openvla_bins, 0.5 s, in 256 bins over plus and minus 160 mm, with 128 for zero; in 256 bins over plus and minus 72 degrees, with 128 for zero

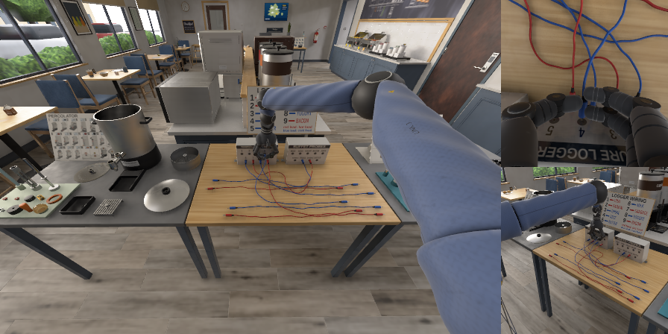R 85 -55 1034, 0 73 68, -100 2 -1, 1, tips 0 -14 159, 15 8 160, -15 11 161. Base. Camera 710, 0 -77 -64

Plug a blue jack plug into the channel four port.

128 125 131 128 128 128 1 128 128 128 128 128 128 128 128 128 128 128 128
